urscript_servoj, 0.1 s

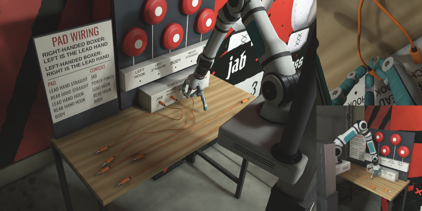R joints 23 43 111 38 8 -52, 590 -195 54, 34 -4 -94, 93 -13 34, 92, tips 0 -119 127, 11 -3 147, 13 17 148, -13 18 148, -12 -4 147. Torso joints 761. Base. Camera -245 955 942, 56 -61 -56, -73 -68 1
servoj([0.3933, 0.7557, 1.9357, 0.6617, 0.1465, -0.9017])
rq_move(107)
set_thumb([0.000, -0.119, 0.127])
set_index([0.011, -0.003, 0.147])
set_middle([0.013, 0.017, 0.148])
set_ring([-0.013, 0.018, 0.148])
set_little([-0.012, -0.004, 0.147])
set_torso([0.761])
set_base([0.000, 0.000, 0.0000])

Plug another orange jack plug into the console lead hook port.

servoj([0.3927, 0.7587, 1.9326, 0.6682, 0.1462, -0.9074])
rq_move(100)
set_middle([0.002, 0.022, 0.147])
set_ring([-0.004, 0.024, 0.148])
set_base([0.000, 0.000, -0.0001])
